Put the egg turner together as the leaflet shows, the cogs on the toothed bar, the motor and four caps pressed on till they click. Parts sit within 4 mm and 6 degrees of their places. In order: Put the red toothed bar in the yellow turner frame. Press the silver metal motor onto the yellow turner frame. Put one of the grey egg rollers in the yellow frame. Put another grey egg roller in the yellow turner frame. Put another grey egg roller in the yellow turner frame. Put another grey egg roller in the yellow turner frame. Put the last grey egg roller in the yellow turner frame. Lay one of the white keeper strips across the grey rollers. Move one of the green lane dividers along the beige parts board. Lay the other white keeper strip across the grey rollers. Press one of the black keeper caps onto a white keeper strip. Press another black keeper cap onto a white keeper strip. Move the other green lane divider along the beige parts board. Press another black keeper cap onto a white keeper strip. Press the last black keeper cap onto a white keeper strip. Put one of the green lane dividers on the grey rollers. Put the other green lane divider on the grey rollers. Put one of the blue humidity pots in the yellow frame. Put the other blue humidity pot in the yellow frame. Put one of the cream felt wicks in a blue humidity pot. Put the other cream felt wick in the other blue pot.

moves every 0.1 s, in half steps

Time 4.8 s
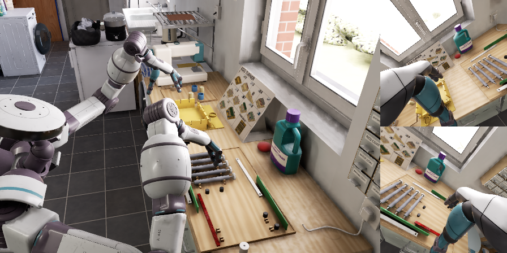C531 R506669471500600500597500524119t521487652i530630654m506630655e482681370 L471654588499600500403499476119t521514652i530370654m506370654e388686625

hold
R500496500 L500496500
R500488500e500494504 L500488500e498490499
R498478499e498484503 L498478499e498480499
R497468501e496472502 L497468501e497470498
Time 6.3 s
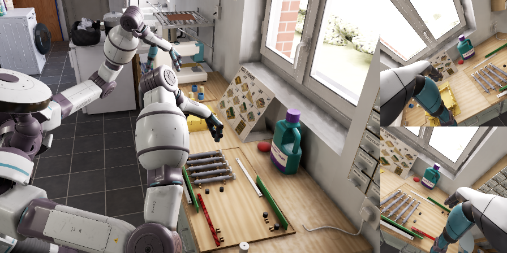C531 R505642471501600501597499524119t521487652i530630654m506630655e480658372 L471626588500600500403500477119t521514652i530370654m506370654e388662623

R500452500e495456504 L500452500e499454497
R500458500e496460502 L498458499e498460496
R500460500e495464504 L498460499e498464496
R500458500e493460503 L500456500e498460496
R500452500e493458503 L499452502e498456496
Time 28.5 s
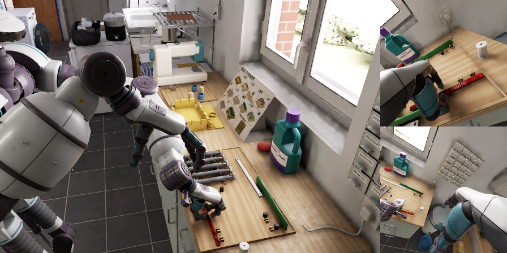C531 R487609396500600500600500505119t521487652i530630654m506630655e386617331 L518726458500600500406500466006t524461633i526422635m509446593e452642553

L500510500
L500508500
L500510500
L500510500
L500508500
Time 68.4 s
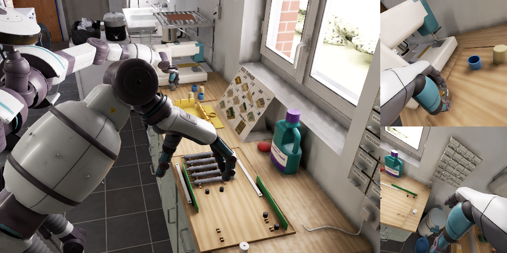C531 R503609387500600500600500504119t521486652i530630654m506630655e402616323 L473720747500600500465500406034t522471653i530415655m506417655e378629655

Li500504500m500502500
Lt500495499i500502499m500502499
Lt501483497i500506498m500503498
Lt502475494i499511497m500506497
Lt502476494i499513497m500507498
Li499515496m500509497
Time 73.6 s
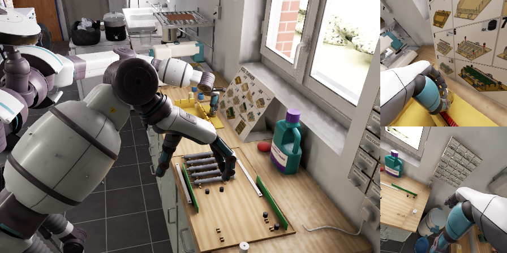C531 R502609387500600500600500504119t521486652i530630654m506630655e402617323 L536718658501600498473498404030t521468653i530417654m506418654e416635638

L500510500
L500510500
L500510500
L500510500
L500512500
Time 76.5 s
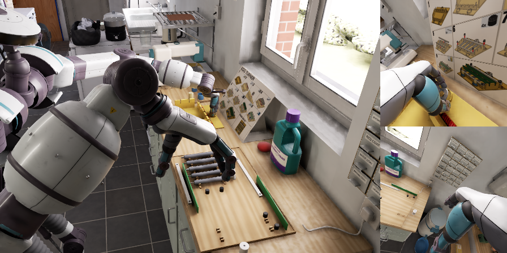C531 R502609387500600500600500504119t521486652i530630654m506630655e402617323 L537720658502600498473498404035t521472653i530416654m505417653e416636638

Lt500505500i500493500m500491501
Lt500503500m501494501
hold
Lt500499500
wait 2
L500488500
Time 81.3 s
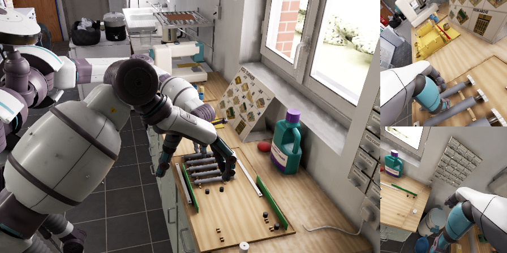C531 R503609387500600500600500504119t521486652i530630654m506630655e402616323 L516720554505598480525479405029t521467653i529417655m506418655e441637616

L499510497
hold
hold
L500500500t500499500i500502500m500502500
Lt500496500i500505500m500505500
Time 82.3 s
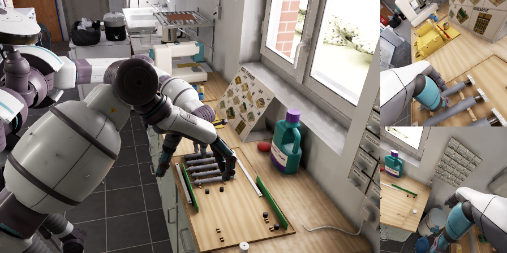C531 R503609387500600500600500504119t521486652i530630654m506630655e402616323 L516721554506598480525479405017t522462654i530424655m506423655e441638615

Lt500498499i500503499m500503499
Lt501492497i500508497m500507498
Lt501486496i499513496m500509498
Lt501485495
Li500512496
Lm501507497
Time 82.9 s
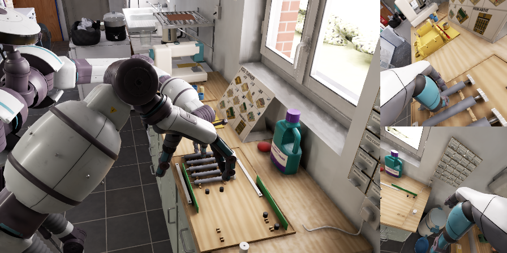C531 R503609387500600500600500504119t521486652i530630654m506630655e402616323 L516721554505598480525479405014t522460652i530425655m505425655e441638615

hold
hold
L501490498
L501476498e501484506
L500452500e500472507
L498434506e498466511
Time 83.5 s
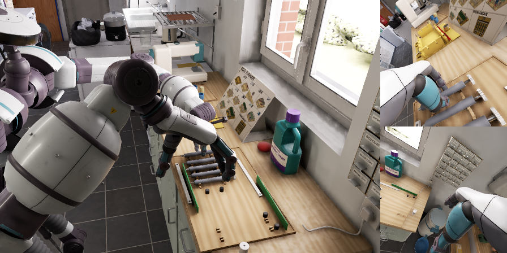C531 R503609387500600500600500504119t521486652i530630654m506630655e402617323 L516716554506598480524479405014t522460652i530426654m506425655e441635616

L498416525506500502500
L492418545511500505500e490454520
L491434570516500505500e488436523
L489458588520500506500e485424524
L486482598525500506500e484432521
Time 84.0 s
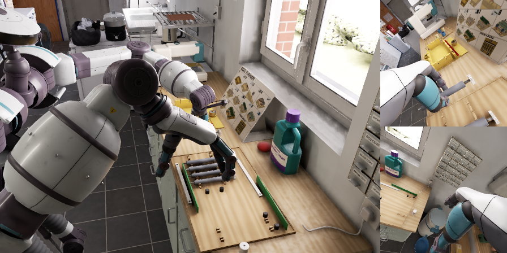C531 R503609387500600501600500504119t521486652i530630654m506630655e402616323 L514699568503599490525490404014t522461652i530426654m506425655e438621621

L487492601526500507500e485438516
L486500603526500507500e486456515
L486500603526500507500e482476517
L486502603526500507500e481492519
L488500604527500506500e481494519
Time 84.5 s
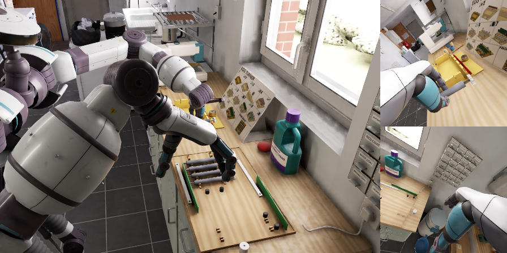C531 R503609387500600501600500504119t521486652i530630654m506630655e402616323 L510698595497599512525513404014t522461652i530426654m506425655e433611626

L486504603527500506500e481498519
L487500601527500506500e483498515
L486500603527500506500e480498516
L484502602527500506500e484500514
L484504602527500506500e484502514
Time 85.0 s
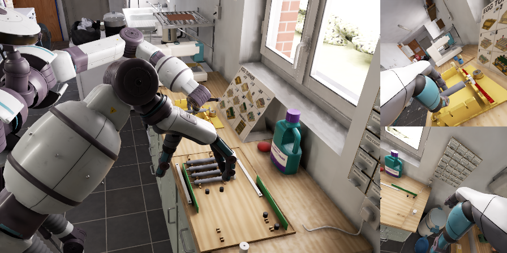C531 R503609387500600500600500504119t521486652i530630654m506630655e402616323 L506698623491593535523536410014t522461652i530426654m506425655e428610631

L486504603527500506500e484504514
L488502604527500506500
L486504603527500506500
L486504603527500506500
L484508602526502505500
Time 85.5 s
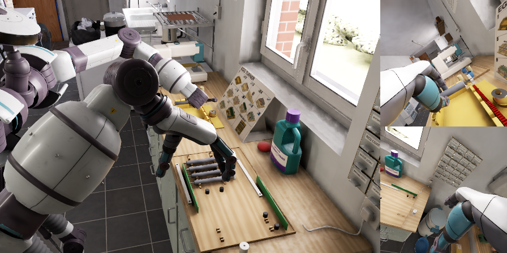C531 R503609387500600500600500504119t521486652i530630654m506630655e402616323 L502698651486582555521557420014t522461652i530426654m506425655e424612634

L486520598526502505500
L487534590523500505500e504524498
L492552564517500504500e514530490
L497562534511502502500e519536486
L501554510e516532486
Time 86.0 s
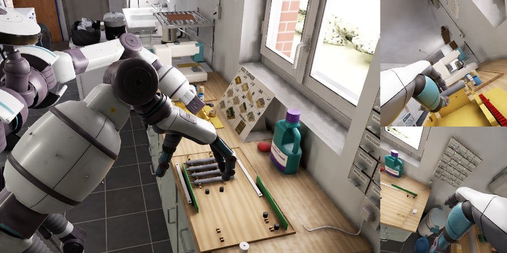C531 R503609387500600500600500504119t521486652i530630654m506630655e402617323 L499707670483572567518570431014t522461652i530426654m506425655e425619634

L502536501
L501516498
hold
hold
Lt502484496i499510497m500508497
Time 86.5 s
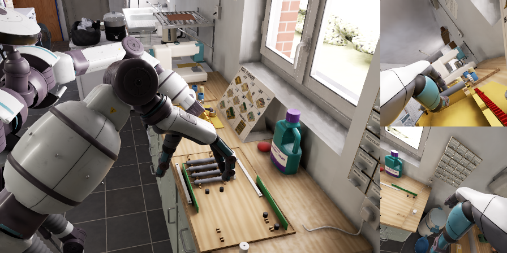C531 R502609387500600500600500504119t521486652i530630654m506630655e402616323 L499712671483571568518570431014t522461652i530426654m506425655e426622633

hold
hold
hold
hold
L499502502
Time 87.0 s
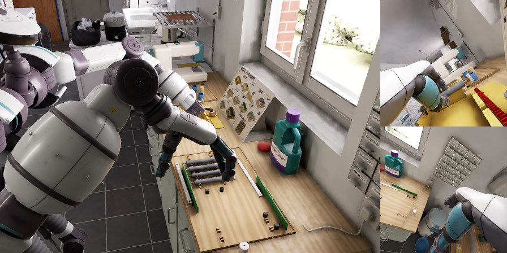C531 R503609387500600500600500504119t521486652i530630654m506630655e402616323 L499712671483571568518570431014t523461653i529426655m505427654e426622633

L498506503
L497508505501502498500
L497508508501504498500
L497510508
L497510505502502501500
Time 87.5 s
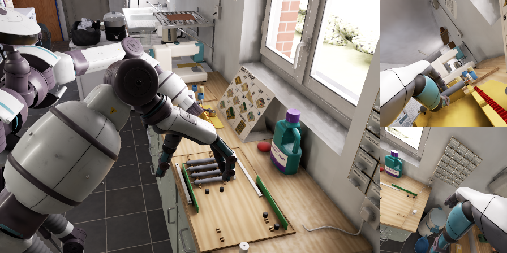C531 R503609387500600500600500504119t521486652i530630654m506630655e402616323 L498715672485571569517570431014t523461653i529426655m505427654e425623633

L499512502e493514503
L500512500e492520505
L500512500e493518503
L500510500
L500510500
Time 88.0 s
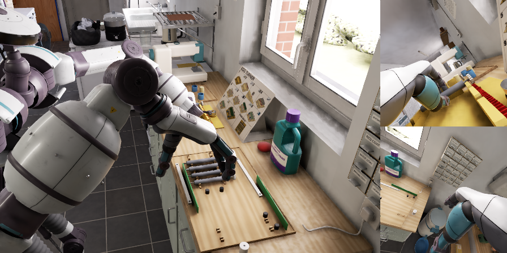C531 R503609387500600500600500504119t521486652i530630654m506630655e402616323 L498717672485570569516571431014t522461653i529426654m505427654e424627633

L500512500
L500508500t500484495m501506497
L500504500
L500504500
hold
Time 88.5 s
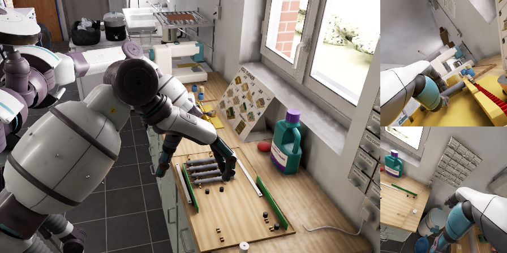C531 R502609387500600500600500504119t521486652i530630654m506630655e402616323 L498719672485570569516571432014t522461653i529426655m506426654e425628633

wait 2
Lt500490497i500506498m500504498
Lt500498500i500501500m500501500
Lt500501500i500499500m500499500
hold
Lt500501500m500499500
Lt500501500i500499500m500499500
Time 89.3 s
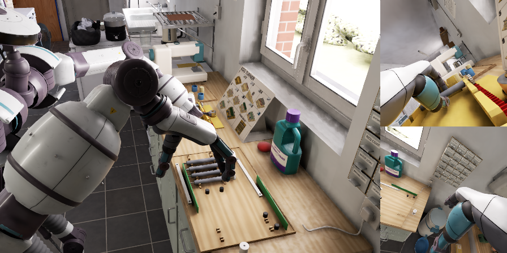C531 R503609387500600500600500504119t521486652i530630654m506630655e402616323 L498719672485570569516571432018t522462653i530424655m506424654e425628633

Lt500504500i500497500m500496500
Li500496500
Lt500502500i500498500m500495500
hold
Lm500495501
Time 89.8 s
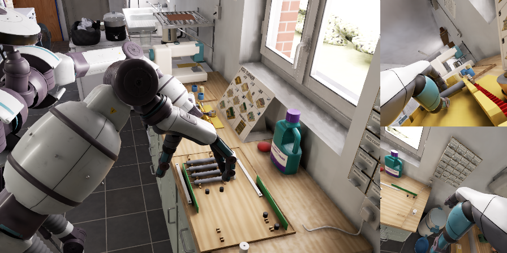C531 R503609387500600500600500504119t521486652i530630654m506630655e402616323 L498719672485570569516571432022t522464653i530421655m506423653e425628633

hold
Lm500495502
Lt500502500
hold
L500498500m501495501
L502492494
L503480488m500496501
L503460481t500499500i500499499
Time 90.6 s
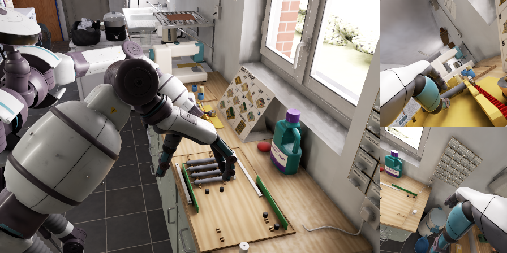C531 R503609387500600500600500504119t521486652i530630654m506630655e402616323 L498716670485570569516571432027t522466653i530421655m507417655e425627633

L504440476498500499500i500498500m499501500e490464512
L503420473497500498500m499502500e485452516
L506420461492500497500t500501500i500497500m500500499e484454514
L511440435485500497500m500499500e494466506
L514468412481500497500e509476494
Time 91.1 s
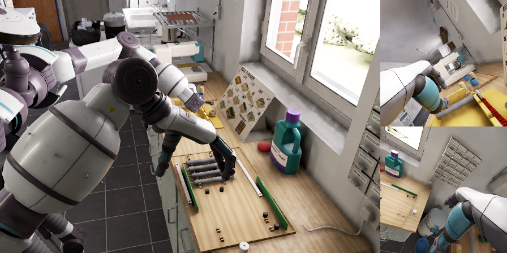C531 R502609387500600500600500504119t521486652i530630654m506630655e402616323 L500699658487576564518565426028t522466653i530418654m506417654e421617636

L516488398478498498500e523480484
L520492396476498496500e529478478
L519498393476498496500e526484479
L516500394476498496500e526492479
L517498397475498494500e526494479
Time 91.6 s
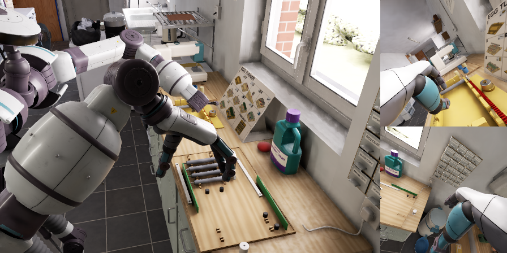C531 R503609387500600500600500504119t521486652i530630654m506630655e402617323 L505699631490588547521548415029t522466653i530417654m506417655e428613632

L517498397474500495500e527498477
L517498397474500495500e524502477
L518498395474500495500e529494473
L516500394476498496500e533480467
L515500395476498496500e533484467
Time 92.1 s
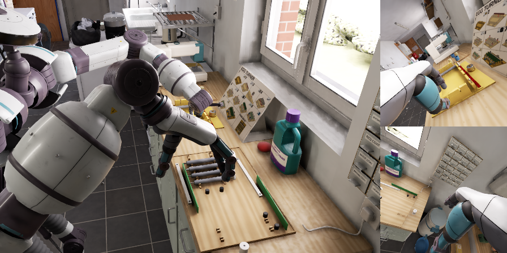C531 R503609387500600500600500504119t521486652i530630654m506630655e402617323 L509699603494596528523528407029t522466653i530417654m506417655e435611625

L520496396475500494500e528490471
L516500398474500495500e531486467
L517500397474500495500e530480465
L517496397474500495500e526486467
L515500395474500495500e524502470
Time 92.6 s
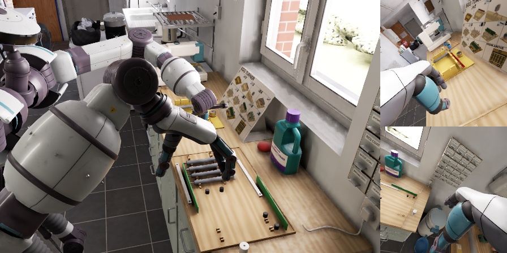C531 R503609387500600500600500504119t521486652i530630654m506630655e402616323 L514698575499600507524507403029t522466653i530417654m506417655e442607616

L516500398474498495500e526510471
L517500397475498494500e523512472
L516502398477500495500e524514470
L517506399477500495500e522514469
L514524412479500496500e521524471
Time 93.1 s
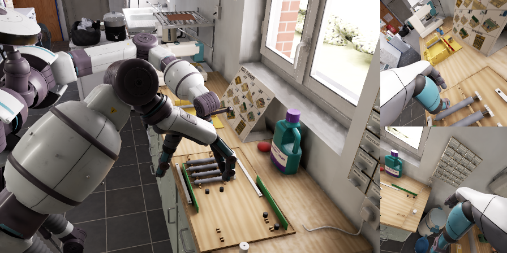C531 R503609387500600500600500504119t521486652i530630654m506630655e402616323 L518700547504599487525486404029t522466653i530417654m506417655e449610608

L511542435483500496500e517530478
L508552462488500497500e511530486
L503546485
L502526497
L500512500
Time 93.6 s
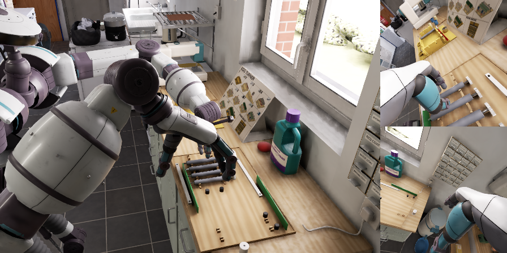C531 R503609387500600500600500504119t521486652i530630654m506630655e402617323 L520709540506598480524479405029t522466653i530417654m506417655e452616604

hold
hold
hold
hold
hold
hold
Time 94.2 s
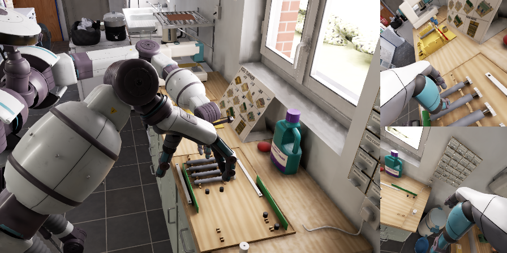C531 R503609387500600500600500504119t521486652i530630654m506630655e402617323 L520710540506598480524479405029t522466653i530417654m506417655e452617604

L500506504
L497512508
L495526516
L495532518
L497538515
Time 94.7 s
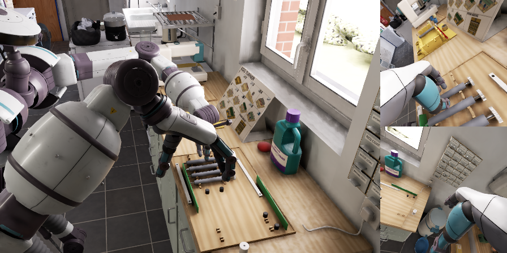C531 R503609387500600500600500504119t521486652i530630654m506630655e402617323 L519715543506598480524479405029t522466653i530417654m506417655e451619606

L498534506
L498528499
L500518496
L501510498
hold
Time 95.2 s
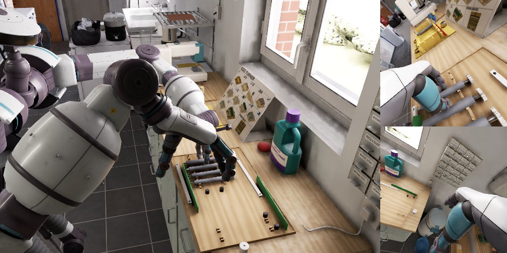C531 R503609387500600500600500504119t521486652i530630654m506630655e402617323 L519721543506598480524479405029t522466653i530417654m506417655e451623605

hold
Lt500499500i500501500m500502499
Lt500496500i500504500m500506499
Lm500505500
Li500504500m500504500
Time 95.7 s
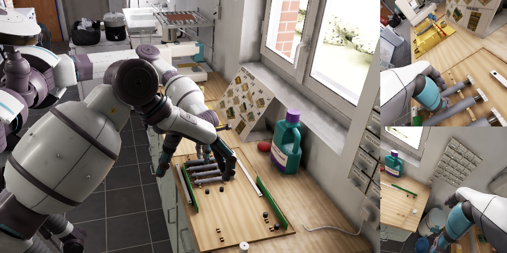C531 R503609387500600500600500504119t521486652i530630654m506630655e402617323 L519721543506598480524479405021t522463653i530421654m506422654e451623605

Lt500497500i500504500m500504500
Li500504500m500502500
Lt500497500i500504500m500499500
L499500497t499500500i500499500m500499500
Lt500496499i500503499m500503499
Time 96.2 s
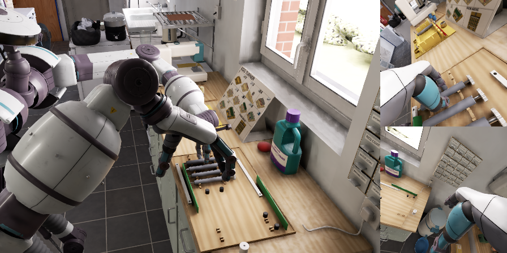C531 R503609387500600500600500504119t521486652i530630654m506630655e402617323 L519720543506598480524479405018t522461653i530423655m506422655e451623605

Lt501489497i500508497m500506498
Lt501484495i500512496m500507497
Lm500506498
Lm500506498
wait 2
L500488500e501488498
L500474500e499480502
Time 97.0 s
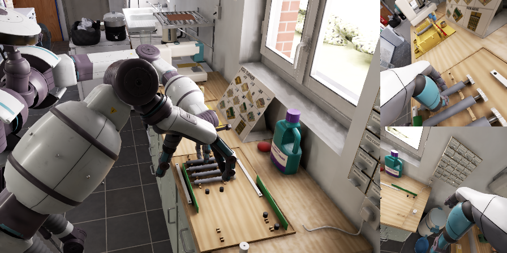C531 R503609387500600500600500504119t521486652i530630654m506630655e402617323 L519720543505598480524479405014t522459652i530425654m505424654e451622605

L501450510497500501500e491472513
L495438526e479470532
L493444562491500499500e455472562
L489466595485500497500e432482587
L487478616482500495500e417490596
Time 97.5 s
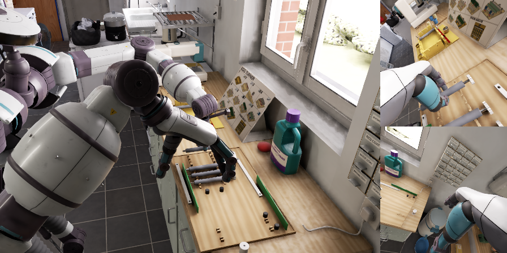C531 R503609386500600501600500504119t521486652i530630654m506630655e402616323 L518708554506596474524473407014t522459652i530425654m505424654e442615617

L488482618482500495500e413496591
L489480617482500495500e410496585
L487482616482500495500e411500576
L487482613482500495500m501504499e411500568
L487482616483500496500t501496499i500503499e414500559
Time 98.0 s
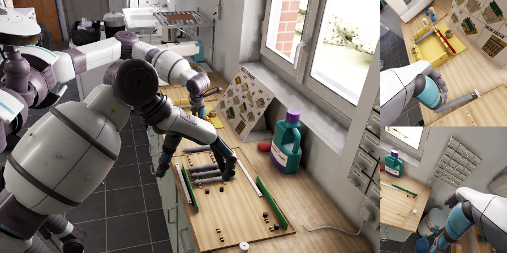C531 R503609387500600501600500504119t521486652i530630654m506630655e402617323 L514703583510590458522457412000t522448649i530433651m506430652e420615638

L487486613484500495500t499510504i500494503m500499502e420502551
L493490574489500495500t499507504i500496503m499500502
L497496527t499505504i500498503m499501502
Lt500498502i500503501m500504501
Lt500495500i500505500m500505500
